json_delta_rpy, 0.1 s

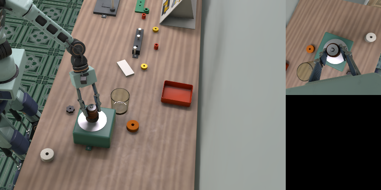R 467 -208 1054, 24 -42 -87, -87 -50 0, 48. Base. Camera 617 -1240 2388, 4 65 -76, 100 2 7

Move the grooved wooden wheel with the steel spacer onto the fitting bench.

{"arm": {"position": {"x": 0.0, "y": 0.0, "z": 11.0}, "grip": 0.28}}
